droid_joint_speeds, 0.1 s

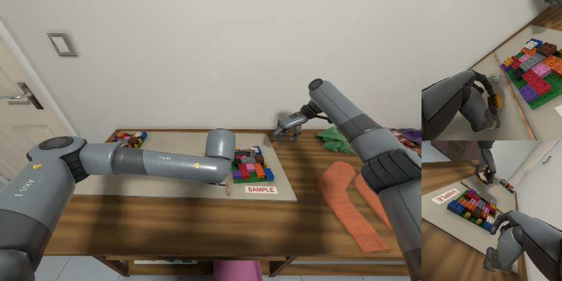R joints 71 48 -41 45 104 -94 -76, 679 -296 101, 0 0 -100, 4 100 0, 16, tips 17 23 108, 26 69 109, 6 44 75, -13 40 66. L joints 76 45 -77 121 46 -93 102, 529 -3 77, -1 1 -100, -99 -17 0, 14, tips 17 -25 108, 26 -66 109, 6 -45 65, -13 -42 58. Torso joints 538. Base. Head 3 38. Camera 137 5 506, 79 4 -61, 5 -100 0

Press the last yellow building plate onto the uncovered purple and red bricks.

[-0.02, 0.00, 0.00, 0.03, 0.00, 0.01, 0.01, 0.83, 0.000, 0.000, 0.000, 0.000, 0.000, 0.000, 0.000, 0.000, 0.000, 0.000, 0.000, 0.000, 0.19, -0.79, -0.09, -0.67, 0.01, -0.20, 0.36, 1.00, 0.000, 0.000, 0.000, 0.000, 0.000, 0.000, 0.000, 0.000, 0.000, 0.000, 0.000, 0.000, 0.007, 0.000, 0.000, 0.00, 0.00, 0.00]
